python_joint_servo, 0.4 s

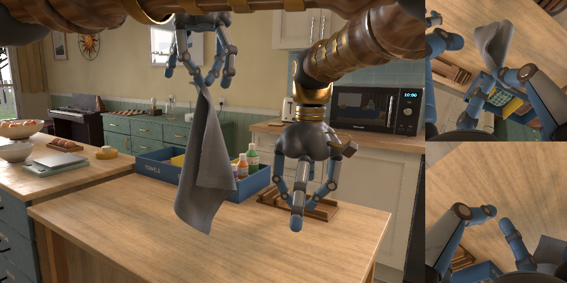R joints 80 90 -102 119 84 -80 -66, 541 -452 158, 0 0 -100, -27 96 0, 12, tips 0 -12 179, 138 0 162, 0 20 179, -139 0 161. L joints -2 100 -78 98 102 -100 91, 478 -221 417, -1 0 -100, -98 20 0, 1, tips 0 5 176, 75 0 179, -1 -15 178, -139 0 161. Torso joints 413. Base. Camera -70 -678 437, 77 60 -23, 61 -79 0
right.servo_j([1.395, 1.571, -1.776, 2.075, 1.470, -1.393, -1.159])
right.gripper.move(0.012)
right.move_thumb(0.000, -0.012, 0.179)
right.move_index(0.138, 0.000, 0.162)
right.move_middle(0.000, 0.020, 0.179)
right.move_ring(-0.139, 0.000, 0.161)
left.servo_j([-0.029, 1.746, -1.353, 1.713, 1.779, -1.751, 1.584])
left.gripper.move(0.001)
left.move_thumb(0.000, 0.005, 0.176)
left.move_index(0.075, 0.000, 0.179)
left.move_middle(-0.001, -0.015, 0.178)
left.move_ring(-0.139, 0.000, 0.161)
torso.move(0.413)
base.move(0.000, 0.000, 0.000)

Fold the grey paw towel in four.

right.gripper.move(0.013)
right.move_middle(0.000, 0.020, 0.178)
right.move_ring(-0.139, 0.000, 0.162)
left.servo_j([0.026, 1.712, -1.362, 1.790, 1.757, -1.734, 1.598])
left.gripper.move(0.000)
left.move_thumb(0.000, -0.005, 0.169)
left.move_index(0.074, 0.000, 0.179)
left.move_middle(0.000, -0.002, 0.170)
